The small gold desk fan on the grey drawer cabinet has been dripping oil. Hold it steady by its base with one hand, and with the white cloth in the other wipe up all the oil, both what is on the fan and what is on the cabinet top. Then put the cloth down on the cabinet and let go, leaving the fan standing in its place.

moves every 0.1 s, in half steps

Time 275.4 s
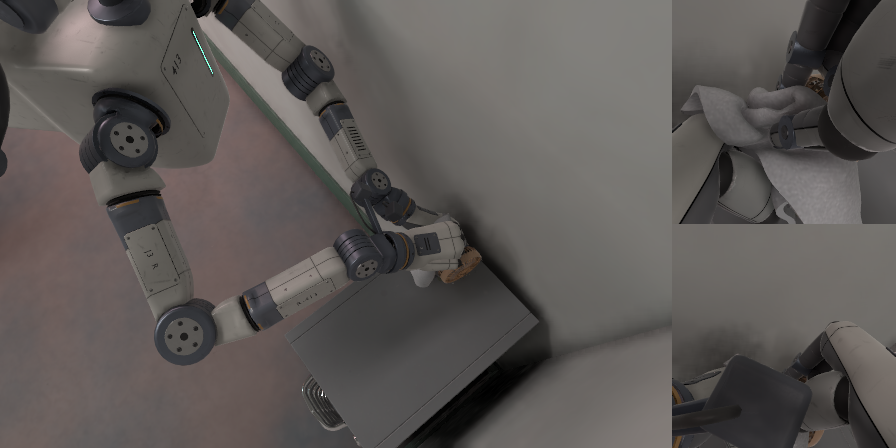C567 R537689318533592521593464511000t518536625i516555626m506545563r490543556l478542551e437653274 L540710312524563426403507475022t515479624i515428626m506455563r490457556l478459551e474669400

R521500513
R518498511
R514498508
hold
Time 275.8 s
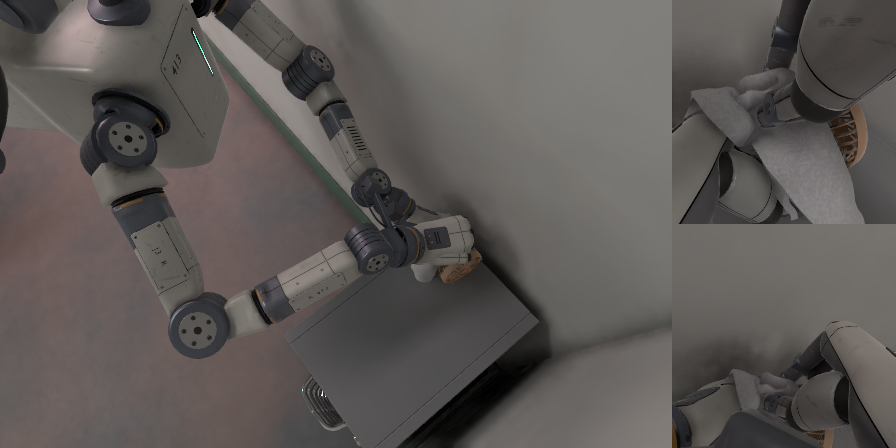C567 R540689320533592521593464511000t518536625i516555626m506545563r490543556l478542551e441655276 L540710312524563426403507475022t515479624i515428626m506455563r490457556l478459551e474669400

R503500501
hold
hold
hold
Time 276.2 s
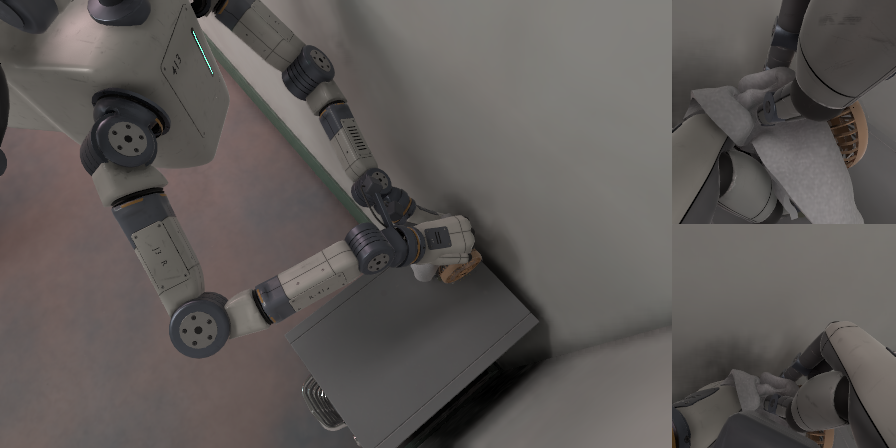C567 R540689320533592521593464511000t518536625i516555626m506545563r490543556l478542551e441655276 L540710312523563426403507475022t515479624i515428626m506455563r490457556l478459551e474669400

hold
R496500493
R489500485
R478502483
